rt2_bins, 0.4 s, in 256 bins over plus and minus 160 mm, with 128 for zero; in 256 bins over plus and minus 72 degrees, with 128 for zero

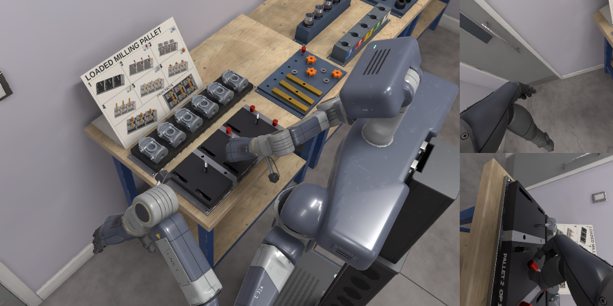R 422 -60 49, 40 -40 -83, 71 71 0, 6, tips 15 31 124, 17 59 125, 7 44 65, -10 41 57, -21 40 52. L 403 439 271, -13 7 -99, -93 -35 10, 96, tips 15 12 123, 21 -106 124, 4 -106 125, -13 -107 122, -28 -104 102. Base. Camera -4 662 1215, 31 -50 -81, -83 -56 3

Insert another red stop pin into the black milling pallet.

0 128 128 127 137 137 139 255 128 128 128 128 128 128 128 129 126 128 129 127 128 128 127 128 128 128 128 128 128 0 128 128 128 128 128 128 128 128 128 128 128 128 128 128 128 128 128 128
